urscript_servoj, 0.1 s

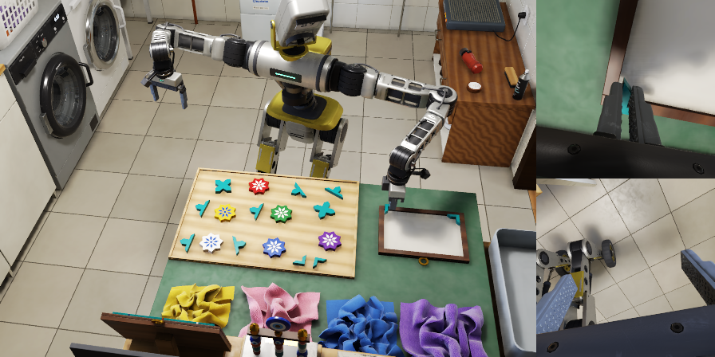R joints 117 94 -93 127 -76 111 -144, 280 -380 194, 0 0 -100, 0 -100 0, 110. L joints 109 97 -114 111 86 -86 121, 318 469 53, 0 0 -100, 96 29 0, 9. Torso joints 364. Base. Camera 1533 637 1413, -62 -31 -72, -42 91 -3
servoj([2.0459, 1.6361, -1.6170, 2.2121, -1.3284, 1.9290, -2.5193]) # right
rq_move(0) # right
servoj([1.9049, 1.7005, -1.9944, 1.9349, 1.4975, -1.4962, 2.1072]) # left
rq_move(235) # left
set_torso([0.364])
set_base([0.000, 0.000, 0.0000])

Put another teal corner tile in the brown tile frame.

servoj([1.9010, 1.7037, -1.9952, 1.9376, 1.4949, -1.4940, 2.1072]) # left
rq_move(255) # left
set_base([0.000, 0.000, 0.0002])
